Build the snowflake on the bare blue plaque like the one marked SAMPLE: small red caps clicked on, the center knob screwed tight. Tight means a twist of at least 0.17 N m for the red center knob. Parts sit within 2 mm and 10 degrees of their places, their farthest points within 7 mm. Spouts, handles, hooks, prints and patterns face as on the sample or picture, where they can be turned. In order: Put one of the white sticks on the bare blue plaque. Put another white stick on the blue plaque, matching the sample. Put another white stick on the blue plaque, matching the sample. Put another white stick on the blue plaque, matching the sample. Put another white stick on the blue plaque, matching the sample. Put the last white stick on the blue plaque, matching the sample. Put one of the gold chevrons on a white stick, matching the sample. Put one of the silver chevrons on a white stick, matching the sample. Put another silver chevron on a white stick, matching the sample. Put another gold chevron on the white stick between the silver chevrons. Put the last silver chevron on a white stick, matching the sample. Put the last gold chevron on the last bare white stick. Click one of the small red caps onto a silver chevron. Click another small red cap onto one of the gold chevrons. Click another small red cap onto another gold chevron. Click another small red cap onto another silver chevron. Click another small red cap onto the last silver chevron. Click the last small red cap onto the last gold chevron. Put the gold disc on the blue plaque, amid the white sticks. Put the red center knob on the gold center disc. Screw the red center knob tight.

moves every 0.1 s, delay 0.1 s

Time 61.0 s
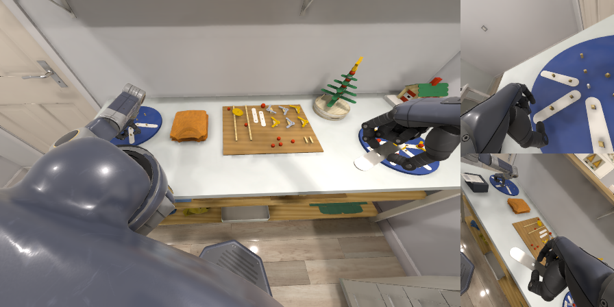C552 R568557297500600500454500589010t517529607i518563608m506545564r490542558l478542553e623548224 L377634384499600501590501544025t516481606i516425608m506457574r490459563l479461558e402577317 E532553

L523478507500492499500r500500502l500500501
L526479508499490499500l500500501
L522484507499491499500r500501501
L515491504500494500500r500501501
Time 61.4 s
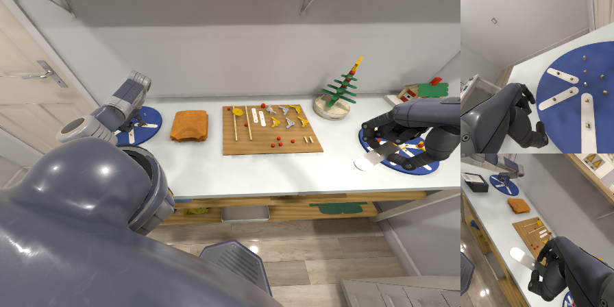C552 R568557297500600500454500589010t517529607i518563608m506545564r490542558l478542553e622548224 L387626387500600500584500555025t516481606i516425608m506457574r490459565l479461559e407572324 E532553

L507496501
L502498499
hold
hold
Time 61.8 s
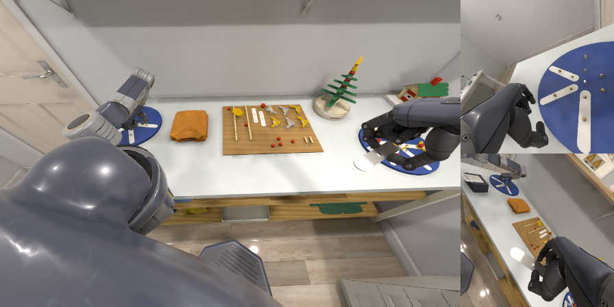C552 R568557297500600500454500589010t517529607i518563608m506545564r490542558l478542553e623548224 L388625388500600500582500557025t516481606i516425608m506457574r490460566l479461560e408572325 E532553

hold
hold
Re500505505
Re499513514
Re499519518
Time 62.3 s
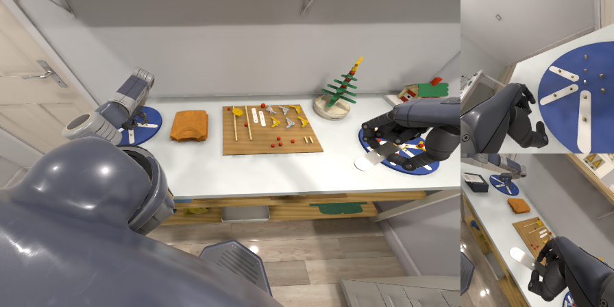C552 R568557297500600500454500589010t517529607i518563608m506545564r490542558l478542553e623550227 L388625388500600500582500557025t516481606i516425608m506457574r490460566l479461560e408572325 E532553

hold
hold
hold
B500500499
